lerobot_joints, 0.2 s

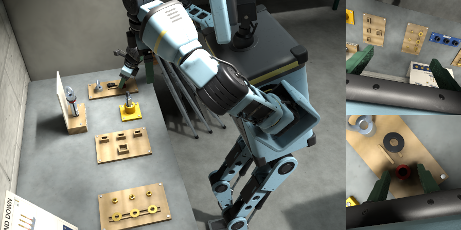R joints 88 79 -89 111 -125 64 70, 462 -480 42, 36 -20 -91, -47 -88 1, 53. L joints 152 22 -89 75 -52 115 -118, 415 121 515, 0 -1 -100, 0 100 -1, 110. Torso joints 471. Base. Camera 522 1000 1109, -15 -73 -66, -97 22 -3
{"right_j1.pos": 88.2, "right_j2.pos": 79.4, "right_j3.pos": -89.3, "right_j4.pos": 111.2, "right_j5.pos": -124.6, "right_j6.pos": 64.2, "right_j7.pos": 69.9, "right_grip.pos": 48, "left_j1.pos": 152.0, "left_j2.pos": 22.2, "left_j3.pos": -89.2, "left_j4.pos": 75.1, "left_j5.pos": -52.0, "left_j6.pos": 115.1, "left_j7.pos": -118.0, "left_grip.pos": 100, "t1.pos": 471.4, "forward.pos": 0.0, "left.pos": 0.0, "turn_left.pos": 0.0}

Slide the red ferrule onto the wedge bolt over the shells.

{"right_j1.pos": 86.9, "right_j2.pos": 78.4, "right_j3.pos": -89.7, "right_j4.pos": 109.9, "right_j5.pos": -125.8, "right_j6.pos": 62.9, "right_j7.pos": 70.6, "right_grip.pos": 48, "left_j1.pos": 152.1, "left_j2.pos": 22.2, "left_j3.pos": -89.2, "left_j4.pos": 75.2, "left_j5.pos": -52.0, "left_j6.pos": 115.1, "left_j7.pos": -117.9, "left_grip.pos": 100, "t1.pos": 471.3, "forward.pos": 0.0, "left.pos": -0.1, "turn_left.pos": 0.0}
